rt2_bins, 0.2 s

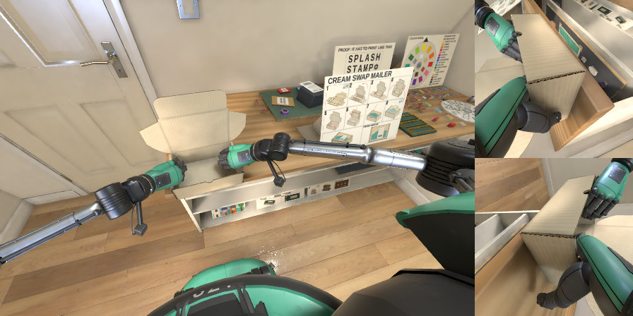R 491 -117 823, 64 -2 -77, -7 99 -8, 76, tips 15 1 124, 21 93 125, 4 92 125, -12 93 122, -27 93 108. L 481 114 835, 78 11 -62, -10 99 5, 4, tips 15 -43 124, 20 -62 125, 4 -62 125, -13 -62 121, -27 -61 109. Base. Head -14 45. Camera 122 -20 1307, 61 -17 -78, -24 -97 3

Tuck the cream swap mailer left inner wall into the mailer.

0 128 128 128 128 128 128 55 128 128 128 128 128 128 128 128 128 128 128 128 128 128 128 128 128 121 134 128 129 255 128 129 129 128 127 128 128 127 129 127 127 128 128 128 128 128 128 128 128 128
